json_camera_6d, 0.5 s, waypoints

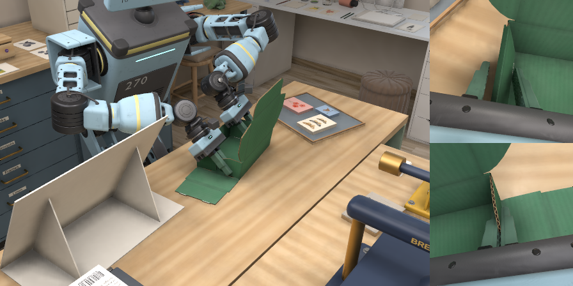R 39 77 1389, 62 78 6, -49 45 -75, 2. L 129 -29 1557, 63 76 17, -48 55 -68, 36. Base. Camera 808, 0 -86 -52
{"right": {"position": [0.039, 0.077, 1.389], "rotation": [0.611, -0.437, -0.660, -0.487, 0.450, -0.748], "gripper": 0.002}, "left": {"position": [0.129, -0.029, 1.557], "rotation": [0.611, -0.347, -0.712, -0.481, 0.551, -0.682], "gripper": 0.036}, "base": [0.000, 0.000, 0.000]}

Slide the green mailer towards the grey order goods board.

{"right": {"position": [0.040, 0.086, 1.394], "rotation": [0.606, -0.442, -0.661, -0.484, 0.455, -0.748], "gripper": 0.000}, "left": {"position": [0.134, -0.021, 1.567], "rotation": [0.606, -0.342, -0.718, -0.470, 0.575, -0.670], "gripper": 0.035}, "base": [0.000, 0.000, 0.000]}
